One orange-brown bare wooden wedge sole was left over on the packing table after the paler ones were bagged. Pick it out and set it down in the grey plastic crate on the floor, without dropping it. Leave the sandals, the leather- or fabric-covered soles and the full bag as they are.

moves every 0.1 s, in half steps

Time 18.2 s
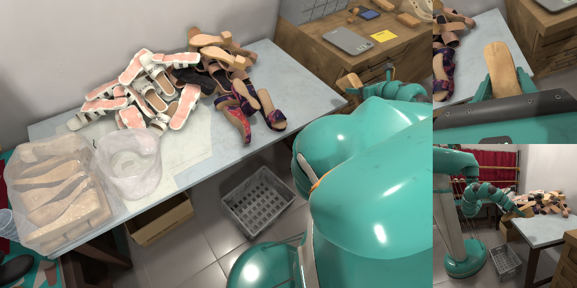C555 R644680442471559575593500536051e646676353

R569562434492508488500
R559558438492508490500
R550544444494506492500
R539532456495504495500e502506464
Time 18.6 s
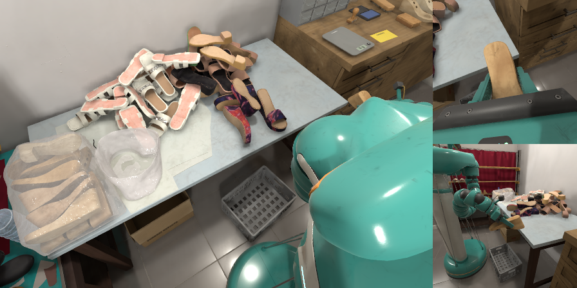C555 R657692429479564574595496531051e648679340

R530524466497504495500e497498470
R515512481e495492485
hold
hold
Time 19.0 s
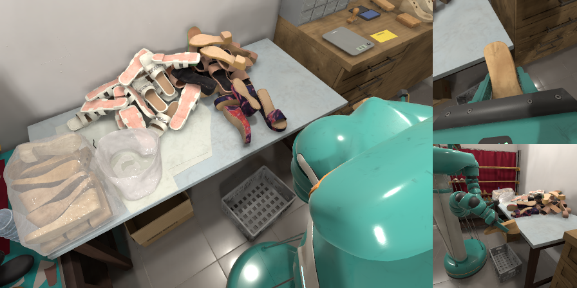C555 R662696424481566573595494530051e647679336

hold
R498498498
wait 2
R496500499
hold
